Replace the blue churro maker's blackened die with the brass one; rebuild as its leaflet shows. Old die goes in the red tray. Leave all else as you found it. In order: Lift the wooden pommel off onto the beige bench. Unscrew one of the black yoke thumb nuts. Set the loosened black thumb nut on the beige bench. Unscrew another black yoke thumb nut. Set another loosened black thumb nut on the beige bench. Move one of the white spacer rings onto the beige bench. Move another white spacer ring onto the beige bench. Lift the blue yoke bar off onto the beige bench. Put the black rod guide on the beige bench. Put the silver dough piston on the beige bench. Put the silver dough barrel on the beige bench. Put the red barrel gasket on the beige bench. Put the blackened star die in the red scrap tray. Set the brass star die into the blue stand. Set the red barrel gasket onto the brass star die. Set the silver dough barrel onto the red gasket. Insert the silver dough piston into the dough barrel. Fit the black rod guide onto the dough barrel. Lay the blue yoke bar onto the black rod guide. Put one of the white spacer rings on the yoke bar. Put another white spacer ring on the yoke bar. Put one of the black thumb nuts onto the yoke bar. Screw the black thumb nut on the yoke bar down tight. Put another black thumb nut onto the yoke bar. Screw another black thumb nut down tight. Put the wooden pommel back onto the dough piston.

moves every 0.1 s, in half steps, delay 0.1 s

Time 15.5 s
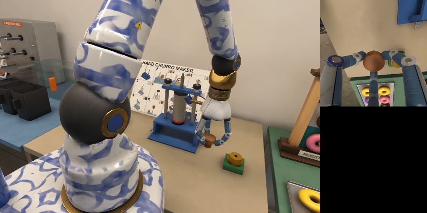C526 R546591378499600500591501542035t500474645i523513646m479513646e503461351

R514614458500548498500
R509602473500538498500
R504576489500522498500
R500550500500508498500
R500524502
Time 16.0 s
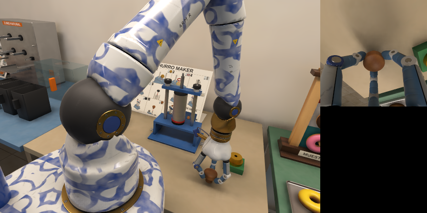C526 R549617370499600499600501509035t500474645i523513646m479513646e522477360

hold
Ri454472456m545474456
hold
R500500500500500500500
hold
hold
hold
R500500500500500500500
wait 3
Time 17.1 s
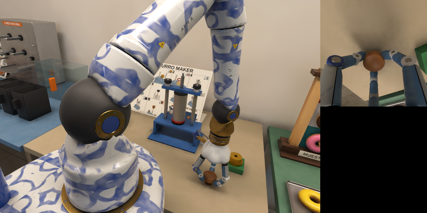C526 R549619370500600500600500508035t500474645i524513646m479513646e524479361

Rt500537477i455474459m544475459
R500502502t500520491i474485485m525485485
R502502502t500499500i499500500m501500500
R502504502i501500500m499500500
Rt500499500i501500500m499500500
Rt500499500i501500500m499501500
R500496500t500498500i502501500m499501500
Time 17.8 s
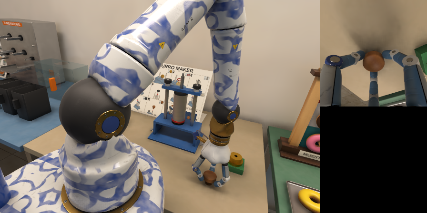C526 R549619370500600500600500508041t500471646i526514647m476514647e524479361

R500474500t500493501i505503500m493504500
R500448502t500498501i499500500m500499500
R499414504500506500500t500504499i492496498m507495498
R499386506500516500500t500502500i498499500m502498500
R497372516500528502500i499500500m501500500
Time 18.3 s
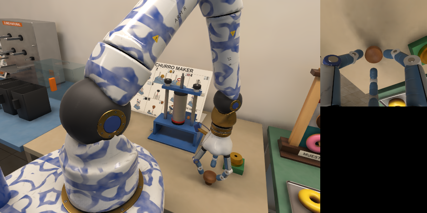C526 R549608371500600500600500507044t500468646i526515646m475514646e516471358

R496368530500538502500t500504500i495498499m504498499
R495372548498546502500t500501500i499500500m499501500
R492378562498554502500t500502500i498498500m502499500
R491388576498562502500i502501501m497501501
R489396588498568502500
